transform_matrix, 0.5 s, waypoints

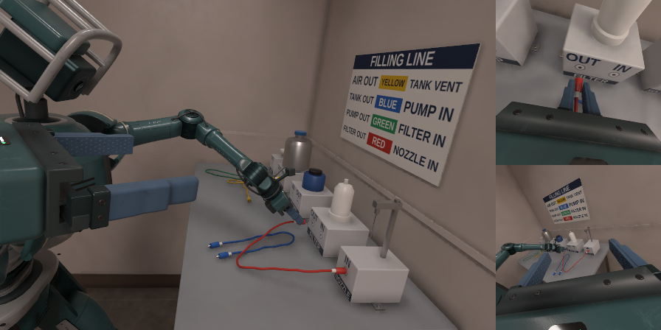R 300 -363 405, 80 60 -7, 59 -80 -8, 110. L 669 200 68, 74 -2 -67, -3 -100 1, 15. Base. Camera 349 -646 495, 16 95 -29, 99 -13 10
right matrix: 0.104 0.594 0.797 0.300 -0.023 -0.800 0.599 -0.363 0.994 -0.080 -0.070 0.405; gripper: 0.110
left matrix: 0.674 -0.026 0.738 0.669 -0.014 -1.000 -0.023 0.200 0.738 0.006 -0.674 0.068; gripper: 0.015
base: 0.000 0.000 0.000

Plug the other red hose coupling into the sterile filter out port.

right matrix: 0.104 0.594 0.797 0.300 -0.022 -0.800 0.599 -0.363 0.994 -0.080 -0.070 0.405
left matrix: 0.675 -0.026 0.738 0.687 -0.014 -1.000 -0.023 0.201 0.738 0.006 -0.675 0.066; gripper: 0.000
base: 0.000 0.001 0.000
